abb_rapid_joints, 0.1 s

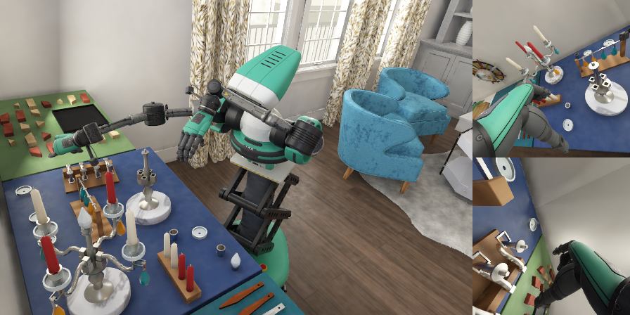R joints 93 53 -70 64 23 -88 17, 627 -580 144, -35 -66 -67, 88 -47 -1, 68, tips 15 -10 124, 15 102 125, 6 44 74, -10 40 67, -21 39 60. L joints 132 17 -81 97 83 -97 79, 480 -48 307, 0 0 -100, -100 0 0, 96, tips 15 12 123, 21 -106 124, 4 -106 125, -13 -107 122, -28 -104 102. Torso joints 163. Base. Camera 1237 569 891, -74 -43 -52, -55 83 9
T_ROB_R: MoveAbsJ [93.2,52.7,-70.2,63.9,22.6,-87.7,17.1], vmax, fine, tool0;
T_ROB_R: g_MoveTo 67.7;
T_ROB_R: Set_thumb [15.2,-9.6,123.8];
T_ROB_R: Set_index [15.3,102.5,124.6];
T_ROB_R: Set_middle [6.0,43.7,74.4];
T_ROB_R: Set_ring [-10.0,40.1,66.6];
T_ROB_R: Set_little [-21.1,39.4,59.6];
T_ROB_L: MoveAbsJ [132.3,17.3,-81.1,97.0,83.2,-97.3,78.7], vmax, fine, tool0;
T_ROB_L: g_MoveTo 96.0;
T_ROB_L: Set_thumb [15.1,12.0,123.1];
T_ROB_L: Set_index [21.1,-105.7,124.2];
T_ROB_L: Set_middle [4.0,-106.3,125.3];
T_ROB_L: Set_ring [-12.5,-106.9,121.6];
T_ROB_L: Set_little [-28.1,-104.4,102.2];
Set_torso [163.4];
Set_base [0.0,0.0,0.0];

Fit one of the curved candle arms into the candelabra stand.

T_ROB_R: MoveAbsJ [90.5,52.4,-70.1,63.4,22.9,-86.7,18.6], vmax, fine, tool0;
T_ROB_R: g_MoveTo 51.4;
T_ROB_R: Set_thumb [15.2,2.6,124.3];
T_ROB_R: Set_index [15.3,89.8,125.1];
T_ROB_R: Set_middle [6.0,43.7,74.3];
T_ROB_R: Set_ring [-10.1,40.2,66.8];
T_ROB_R: Set_little [-21.6,39.3,59.5];
